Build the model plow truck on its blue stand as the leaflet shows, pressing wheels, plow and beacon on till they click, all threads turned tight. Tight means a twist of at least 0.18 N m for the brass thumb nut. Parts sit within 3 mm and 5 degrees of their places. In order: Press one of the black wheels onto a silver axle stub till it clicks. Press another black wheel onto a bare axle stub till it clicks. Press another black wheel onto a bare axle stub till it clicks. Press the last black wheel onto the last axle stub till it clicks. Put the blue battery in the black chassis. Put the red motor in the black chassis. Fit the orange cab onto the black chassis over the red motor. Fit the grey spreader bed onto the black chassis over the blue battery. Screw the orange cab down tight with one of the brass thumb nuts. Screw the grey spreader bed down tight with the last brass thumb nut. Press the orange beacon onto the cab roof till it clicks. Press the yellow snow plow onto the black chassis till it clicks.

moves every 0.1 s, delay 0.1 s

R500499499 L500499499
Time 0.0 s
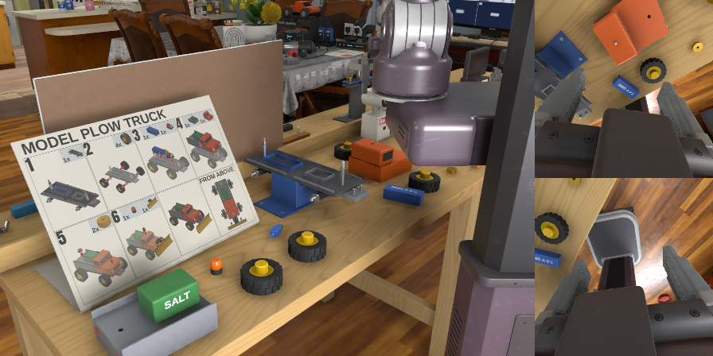C524 R645584526500600499600500496094e651464496 L574579549500600499600500497094e569467507

L504505496501498497500
L510513491504495493500
L514520487506493489500
L516524485506492486500
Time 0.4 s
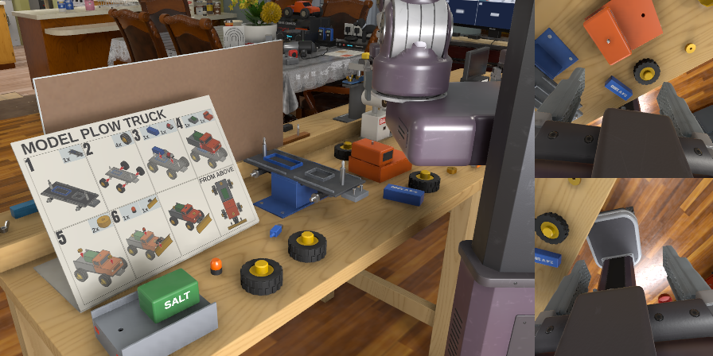C524 R645584526500600499600500496094e651464496 L578584546510599504599490503094e568468507

L516526484506491485500
L515526484506490486500
L515526485506491485500
L516527484505491484500
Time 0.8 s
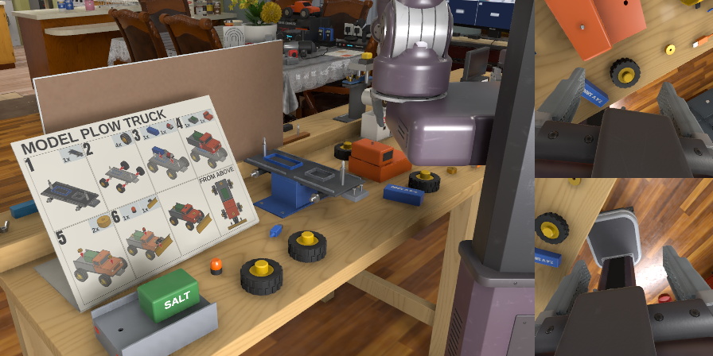C524 R645584526500600499600500496094e651464496 L585597540530594515594468515094e566479503

L512519488499481486500
L505507495489465488500
L501501499483456488500
L500500500481454489500
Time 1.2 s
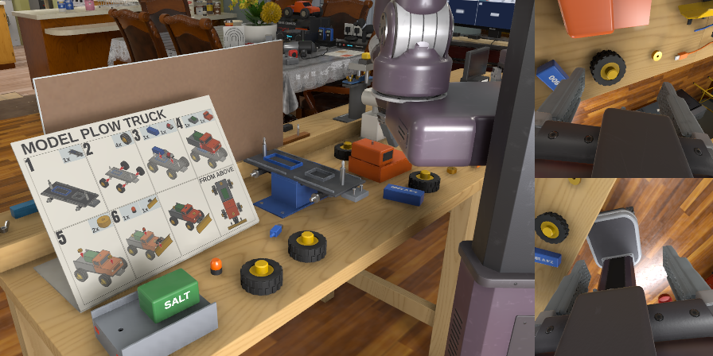C524 R645584525500600499600500496094e651464496 L588602537538590520574457551094e565485500

L500500499480454489500
L501499499480454489500
L501499499481454490500
L500499499481454490500
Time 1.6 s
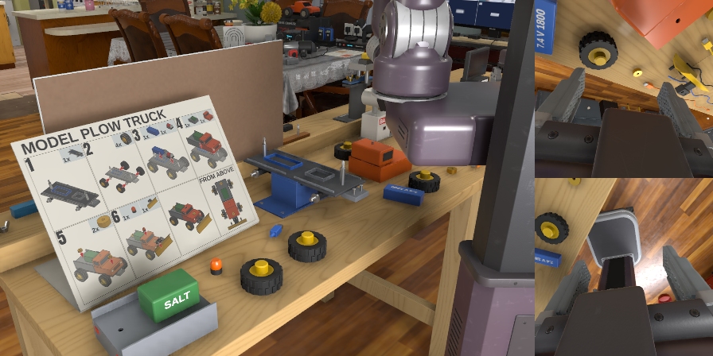C524 R645584526500600499600500496094e651464496 L588602537539590520504477597094e565483507

L500499499481454489500
L500500499481454489500
L500500499480454489500
L500499499480454489500
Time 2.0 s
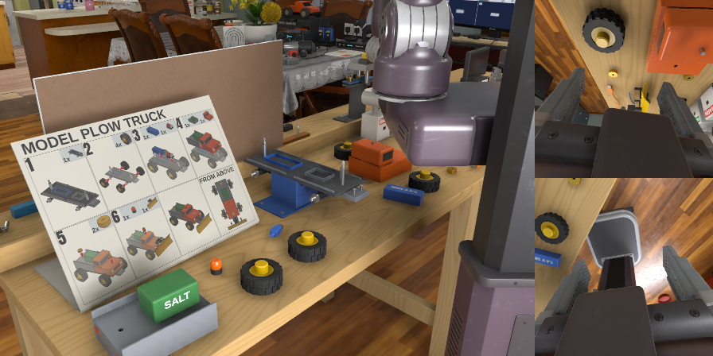C524 R645584526500600499600500496094e651464496 L588602537539590520444506582094e565482510

L500499499480454490500
L501499499481454490500
L501499499481454490500
L500499499480454489500
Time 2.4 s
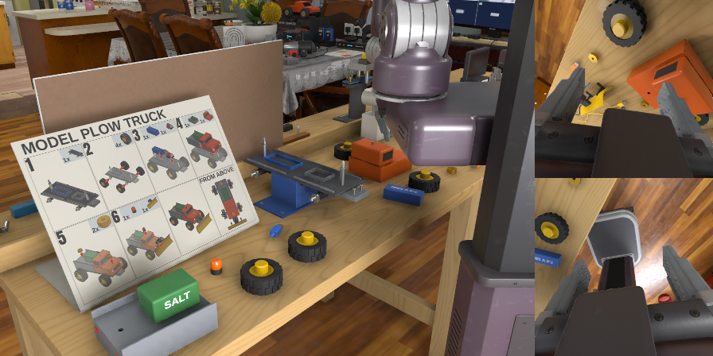C524 R645584526500600499600500496094e651464496 L588602537539590521408535520094e565481515

L500500499480454489500
L500500499480454490500
L500499499481454490500
L500499499481453489500
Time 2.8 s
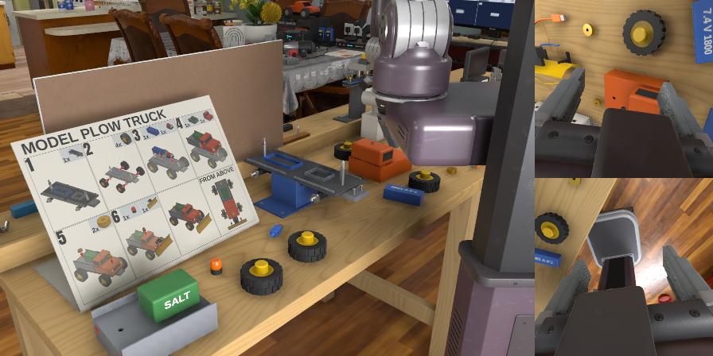C524 R645584526500600499600500496094e651464496 L588602537539590520428543446094e565481519

L501499499480454489500
L500499499480454490500
L500499499480454490500
L500500499480454489500
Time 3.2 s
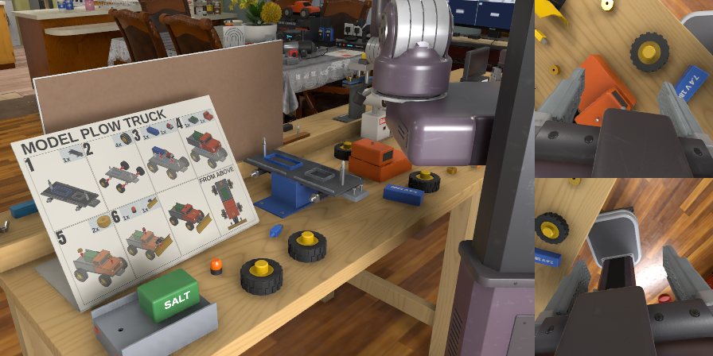C524 R645584526500600499600500496094e651464496 L588602537539590520491526404094e565480521

L505508495486464487500
L512518489496480485500
L515525486502490484500
L515527486503493484500
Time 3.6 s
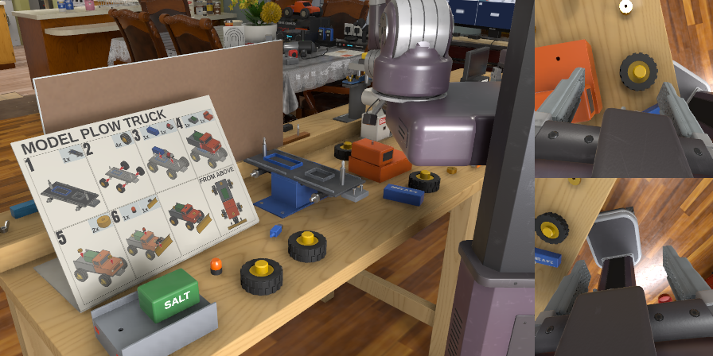C524 R645584526500600499600500496094e651464496 L591607534547585525537506407094e564487526

Re500500501 L512523489503494486500e490548510
L509516491503495489500
L508512491502497491500
Re500500502 L505508493501498494500e497511469
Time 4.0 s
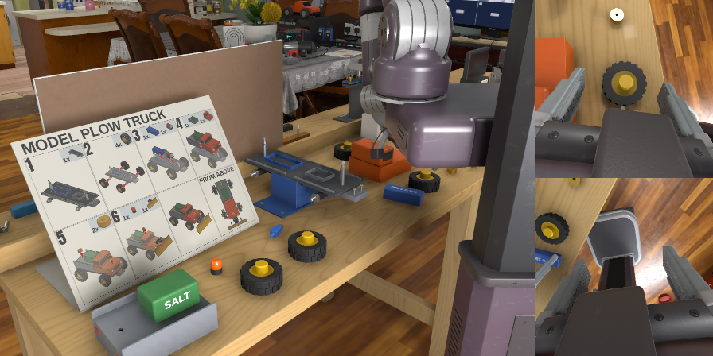C524 R645584526500600499600500496094e651464496 L596617530560573533546502411094e561507531

Le499503478
L500500497
hold
hold
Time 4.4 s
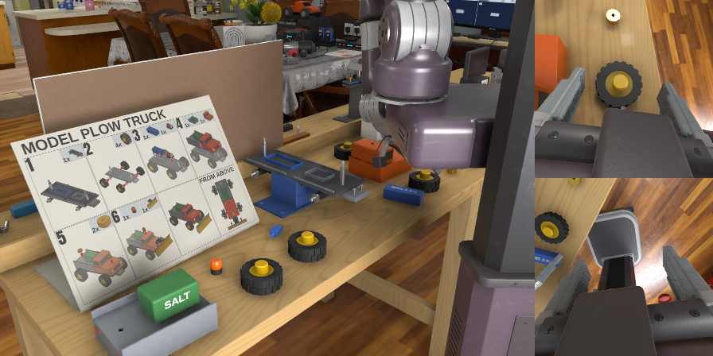C524 R645584526500600499600500496094e651464496 L597618529562571534548500412094e560510523

hold
hold
L500498497
hold
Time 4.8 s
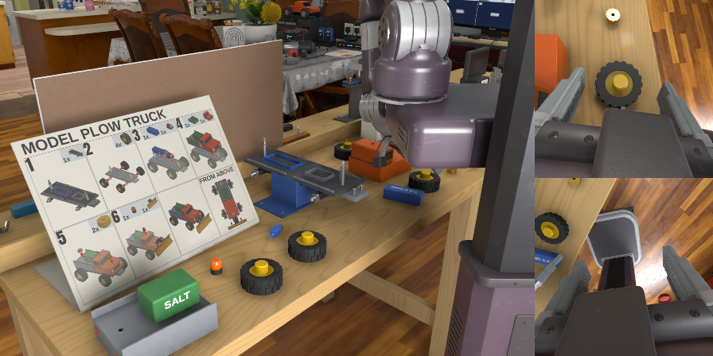C524 R645584526500600499600500496094e651464496 L597618529562571534547500412094e560510523

hold
L502510502
L503520504
Re500500501 L503522503e503523502
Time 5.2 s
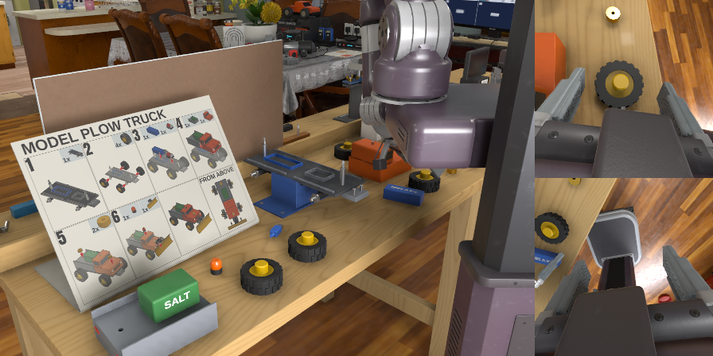C524 R645584526500600499600500496094e651464496 L598623530562571533547500412094e561514524

Re500500502 L503520502500500500500e503520499
Re500500502 L503519501e504519499
Re500500502 L503517500e504517500
Re500500502 L502510500e502510500
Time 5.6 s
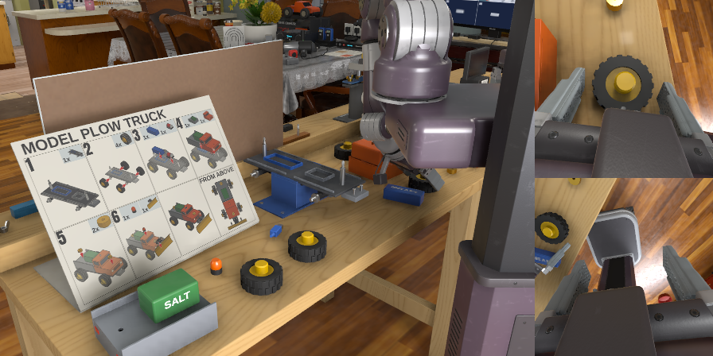C524 R645584526500600499600500496094e650463497 L599631531563571533547500412094e562521524

hold
Re501502496 Le499500500
hold
hold
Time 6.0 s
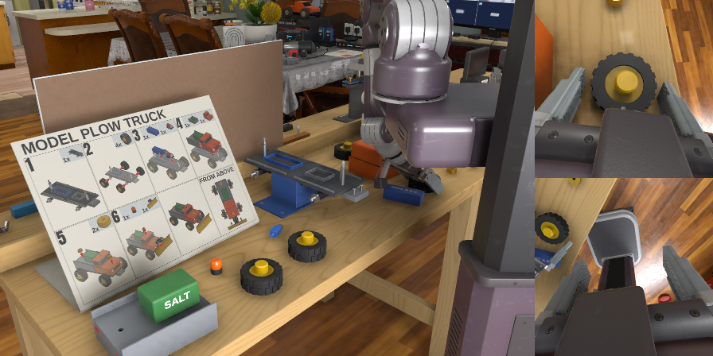C524 R645584526500600499600500496094e651464496 L599632531562571533547500412094e563524524

hold
hold
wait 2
L500499500
hold
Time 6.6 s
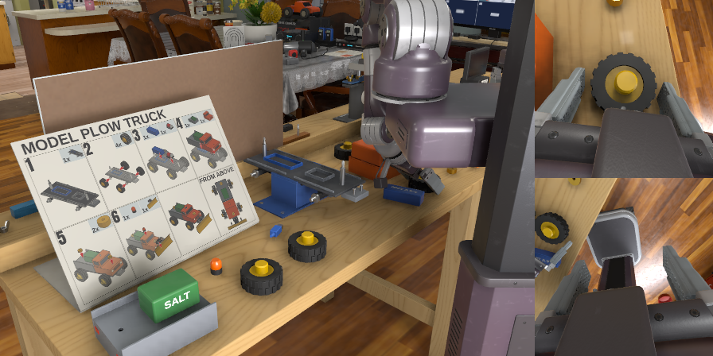C524 R645584526500600499600500496094e651464496 L599632531562571533547500412094e563523524

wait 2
L500499499500500500460
L500499499500500500460
L500499499500500500460
L500499499500500500490
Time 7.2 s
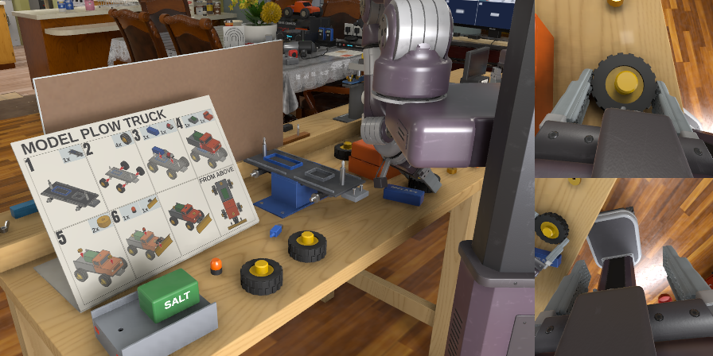C524 R645584526500600499600500496094e651464496 L599632531562571533547500412074e563523524

L500494499500501501490
L500484499500501503490
L498479498500503506500
L495480498499505511500
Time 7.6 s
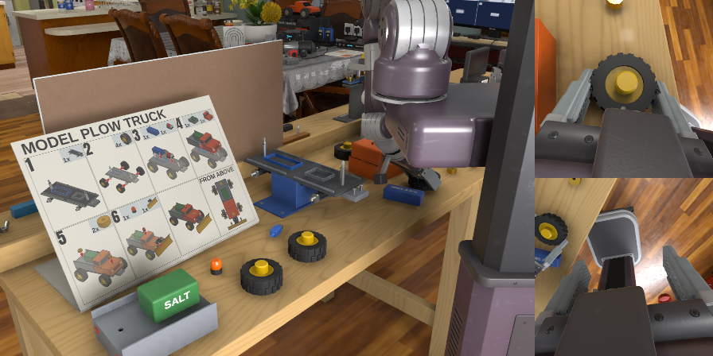C524 R645584526500600499600500496094e651464496 L599629531561572533547501412074e564519523

L493483498498507515500
L492485496498508517500
L490485496497508517500
L488485496497508516500
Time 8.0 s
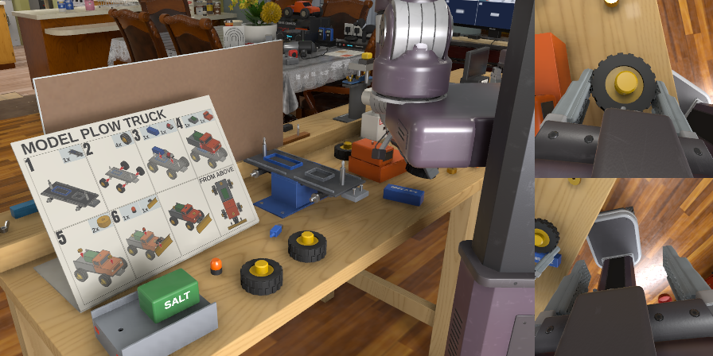C524 R645584526500600499600500496094e651464496 L596621530547584526537508407074e569504520

L487485496497508516500
L487485496496508516500
L487485495495509516500
L487485495495509515500
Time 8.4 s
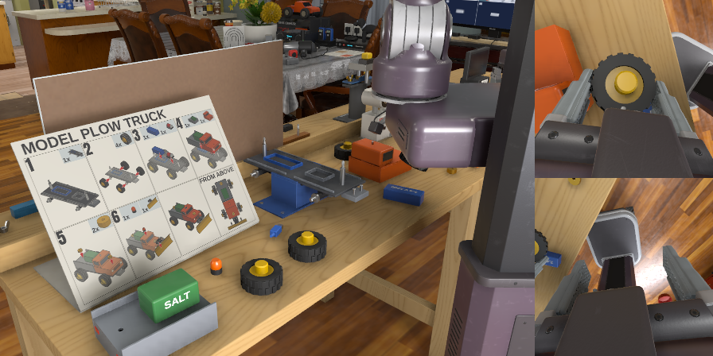C524 R645584526500600499600500496094e651464496 L591615529528594516523510403074e573491514

L485486495494509515500
L484486495494509515500
L483488496494509515500
L481490495493509515500
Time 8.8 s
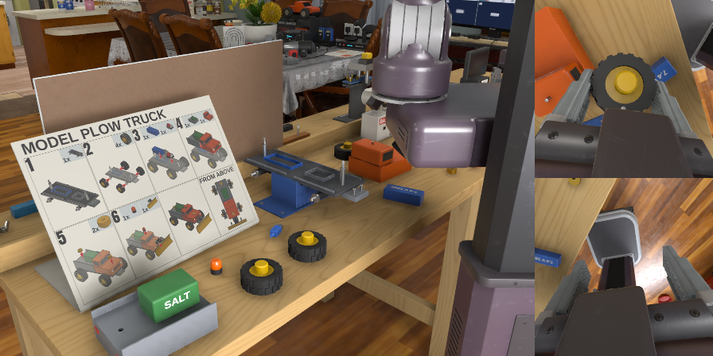C524 R645584526500600499600500496094e651464496 L583608526506600504506504400074e578481515

L485493495494519512500e509494510
L493497497496537505500e505499503
L498499499496549501500
L500499499496552500500
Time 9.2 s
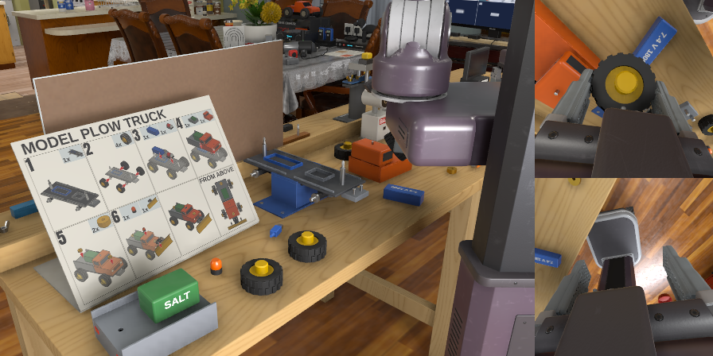C524 R645584526500600499600500496094e651463497 L579606525493600498473496404074e580479517

L500499499496552499500
L500499500496552499500
L500499500496552499500
L500500499496552499500
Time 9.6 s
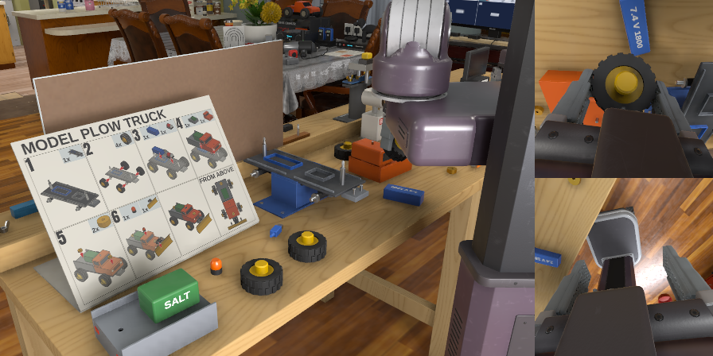C524 R645584526500600499600500496094e651463497 L578606525492600498412492453074e581479519

L500500499496551499500
L500499499496552499500
L500499499496552499500
L500499499496552499500
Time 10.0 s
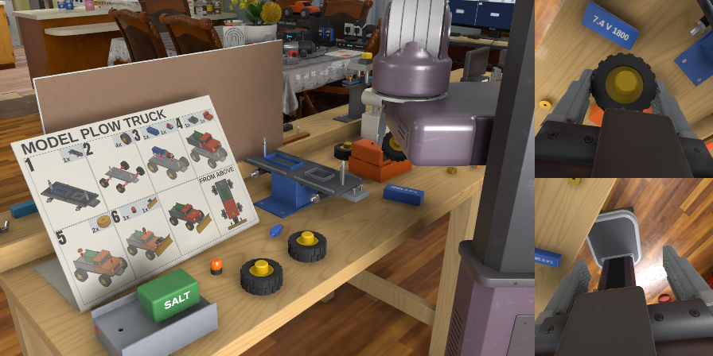C524 R645584526500600499600500496094e650463497 L578606525492600498405493532074e581479521

L500499499496552499500
L500499499496552499500
L500500499496552499500
L500499499496552499500
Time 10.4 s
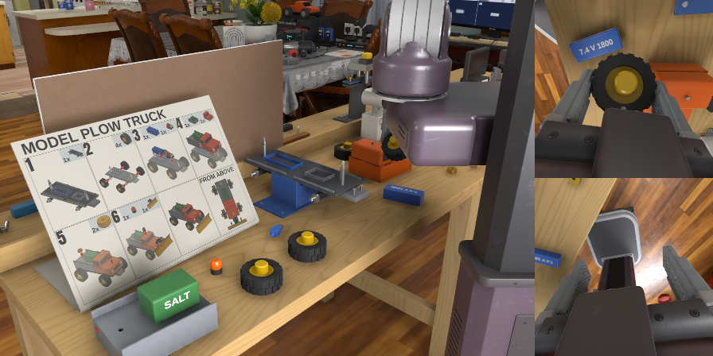C524 R645584526500600499600500496094e651463497 L579606525492600498467499594074e582479522

L499499499495551500500
Re500501498 L499499499495552500500e500501498
L500499500496552499500
L500500497495552499500
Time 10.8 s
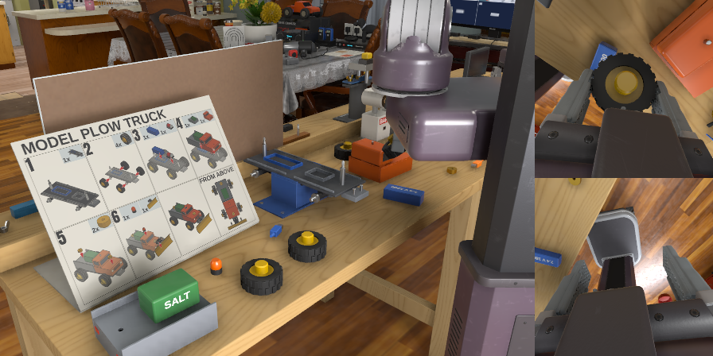C524 R645584526500600499600500496094e650463497 L578606526492600498536505593074e582479522

L500499498495552500500
L500500499495553500500
L500499500495553500500
Re500500500 L500499499496552500500e500501497
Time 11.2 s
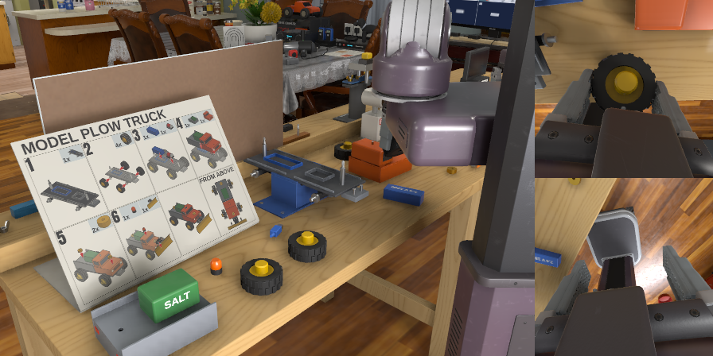C524 R645584526500600499600500496094e651464496 L578606525493600498592507538074e582479522

L497499500496541502500
Re501502496 L489500496494523506500e501503498
L486498495493511509500
L482500490491509511500
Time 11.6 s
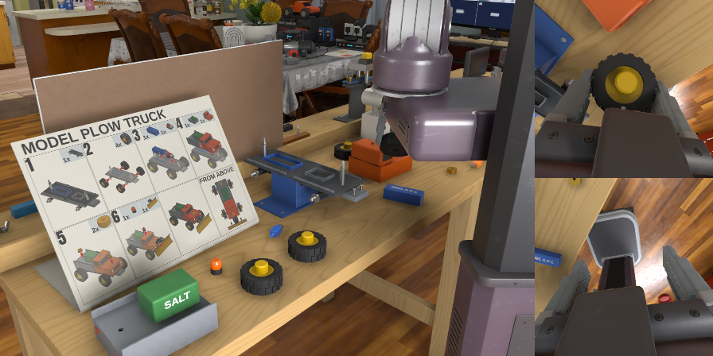C524 R645584525500600499600500496094e651464496 L576607526487599496597512479074e582480522

L481502490489509513500
L482508493489509513500
L483510495490509513500
L484510495490509513500
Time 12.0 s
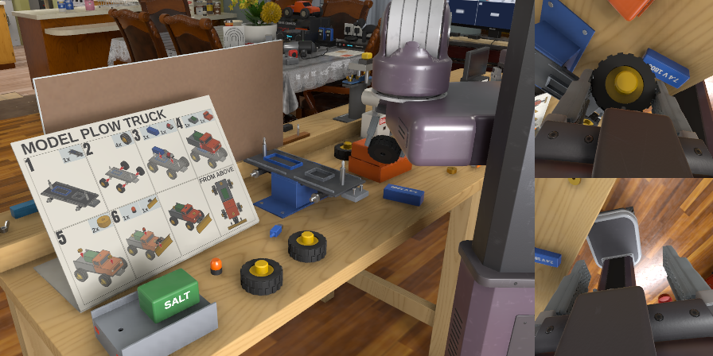C524 R645584526500600499600500496094e651464496 L569608523470594485591523465074e584485525

L485511494490509512500
L486512495489508512500
L487512496489508512500
L488512496489508512500
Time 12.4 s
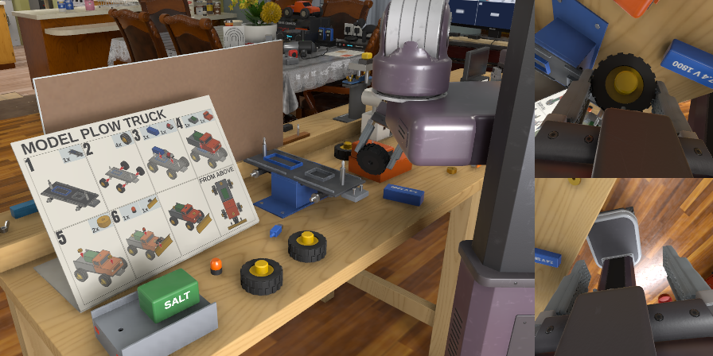C524 R645584526500600499600500496094e651464496 L562614521451584475580532450074e589496531

L490513497489507511500
L493515497490505509500
L496517497493504506500
L499513499497503503500
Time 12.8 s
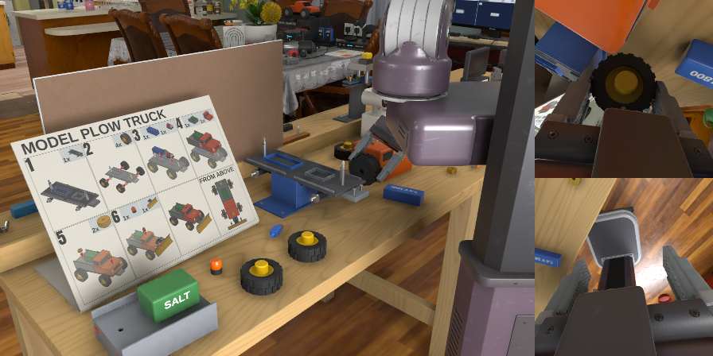C524 R645584526500600499600500496094e651464496 L558620520436569468569534436074e594511534

L500505499499501501500
hold
hold
L492499498
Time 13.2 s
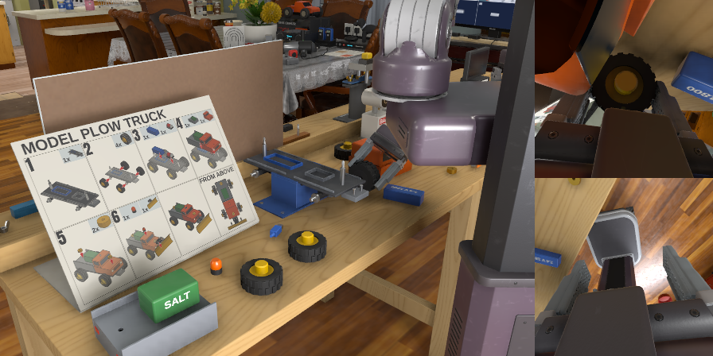C524 R645584526500600499600500496094e651464496 L557623519433566467566534433074e595516535

L486500496500501500500
L489500496
L495499497
L497499497
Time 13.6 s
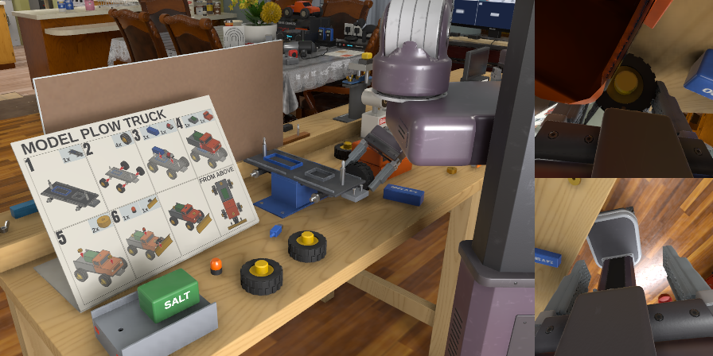C524 R645584526500600499600500496094e651464496 L553624518433566467566534433074e592516536

L497499496
L497499495
L496499495
hold
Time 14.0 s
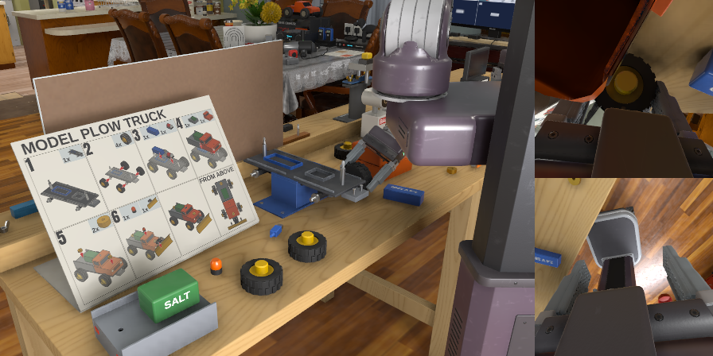C524 R645584526500600499600500496094e651464496 L552624517433566468566534433074e592516536

L499499498
hold
hold
L498499498
L496499496
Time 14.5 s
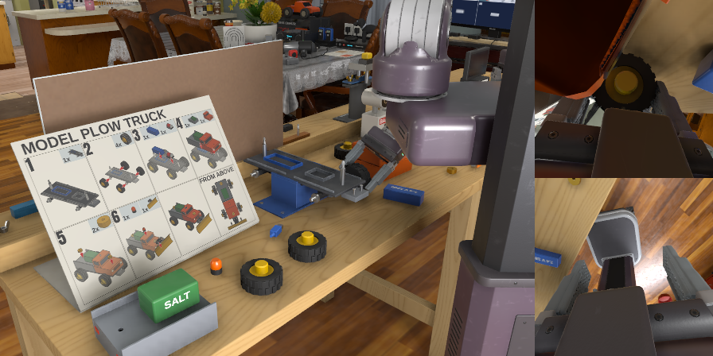C524 R645584526500600499600500496094e651464496 L551624516433566468566534433074e592516536

L495499495
L496499495
L497499496
hold
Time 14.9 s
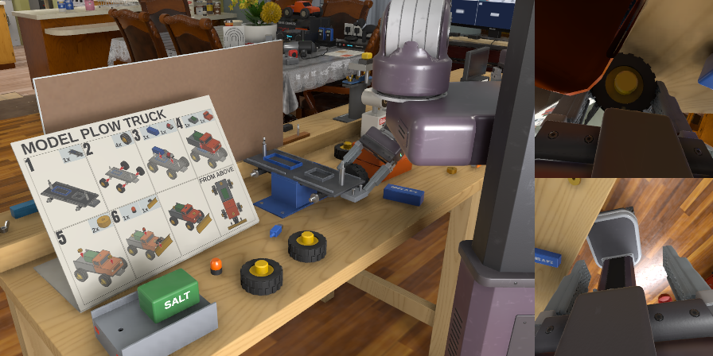C524 R645584526500600499600500496094e651464496 L550624515433567468566534433074e591516537

hold
hold
L495500495
L493500493
L491500492499500501500
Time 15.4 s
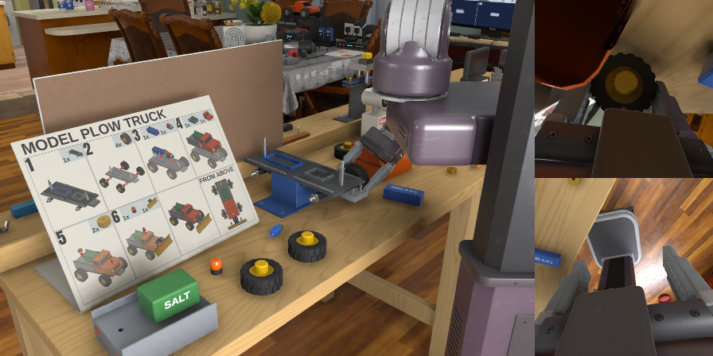C524 R646584526500600499600500496094e651464496 L550624515433567468566534433074e590516537

L490500491
hold
hold
L494499495
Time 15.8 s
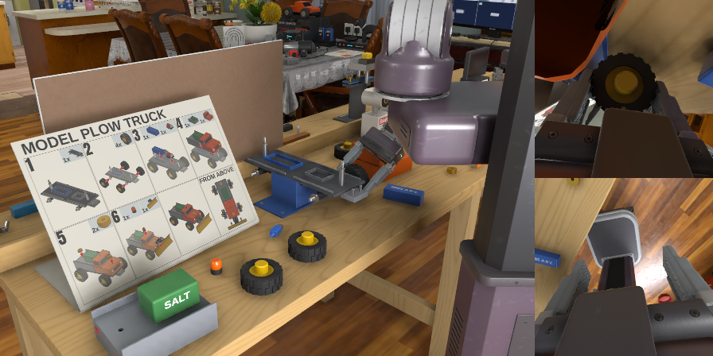C524 R646584526500600499600500496094e651464496 L550624515433567469565534432074e591516537

L497499498
L500499501
L503500503
L503499503
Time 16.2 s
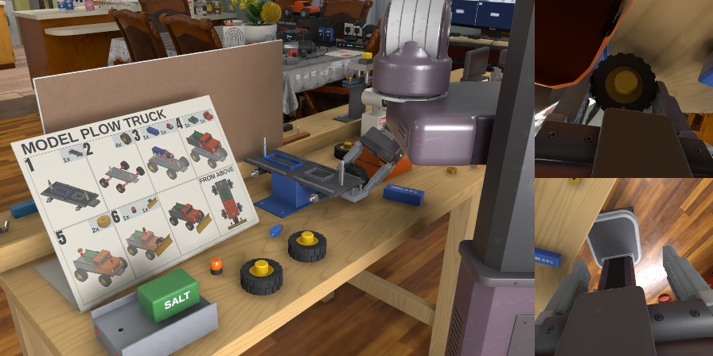C524 R645584525500600499600500496094e650464496 L550624515432566468565534432074e591516536

L502499502
hold
hold
L502499501500501500517
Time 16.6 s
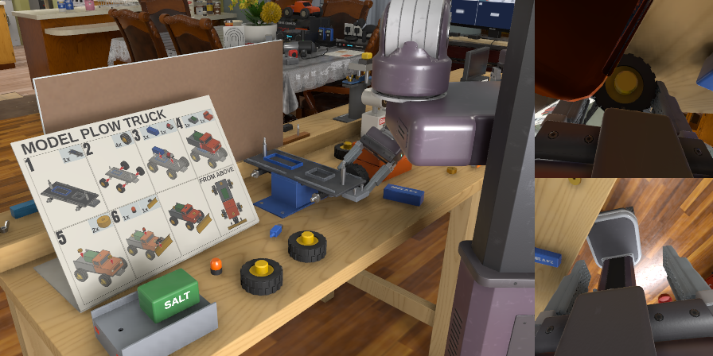C524 R645584526500600499600500496094e651464496 L550624515433566467566534433074e591516537

hold
hold
hold
L501498499
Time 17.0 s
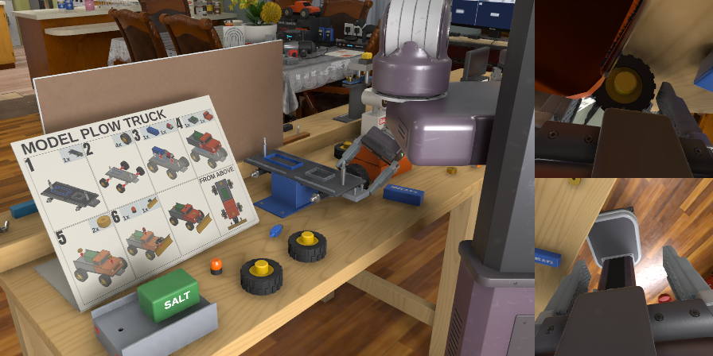C524 R645584526500600499600500496094e651464496 L551624516433566468566534433091e591516536

L507492503
L515485507
L519481508
L519477508
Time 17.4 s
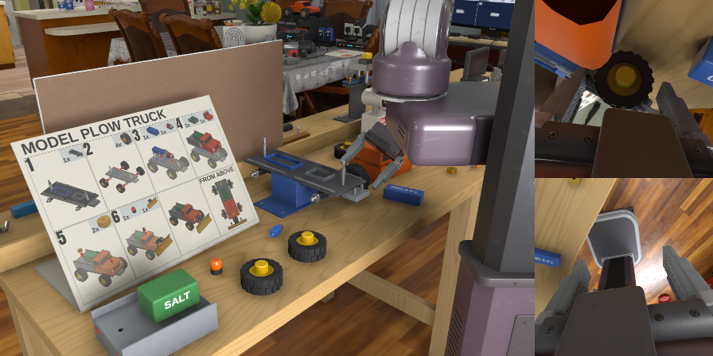C524 R645584526500600499600500496094e651464496 L555620518432566468565534432091e594513535

L516468507
L510459504
L504454501
L500451499
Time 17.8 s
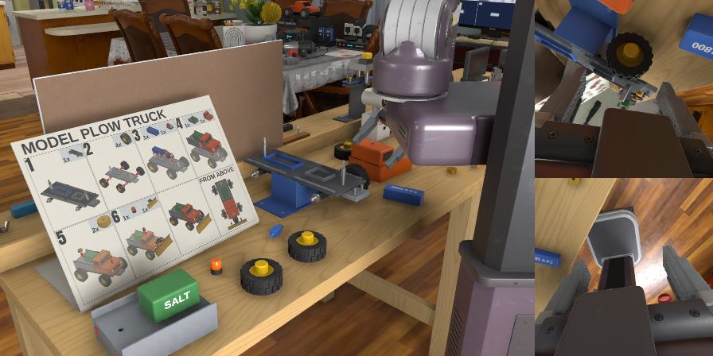C524 R645584526500600499600500496094e651464496 L562607521433567468565534432091e596500529

L498450498
L497450497499499501500
L495449497
L495450497
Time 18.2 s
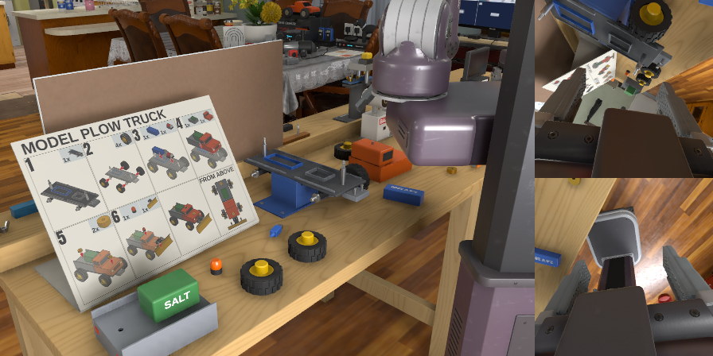C524 R645584526500600499600500496094e651464496 L562585521433567468566534432091e591481520

L495457497
L496466497
L497480498
hold
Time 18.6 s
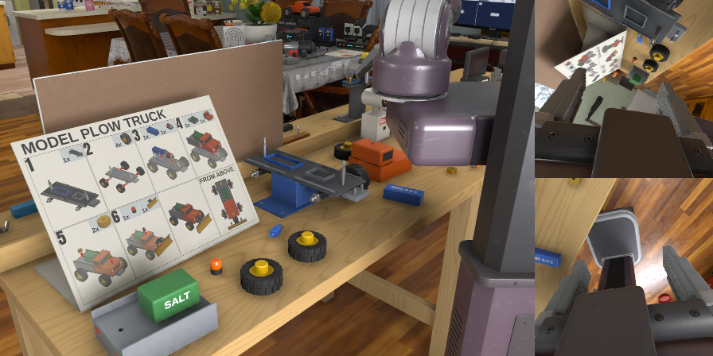C524 R645584526500600499600500496094e651464496 L560567520433567468566533433091e585468508

hold
hold
hold
hold
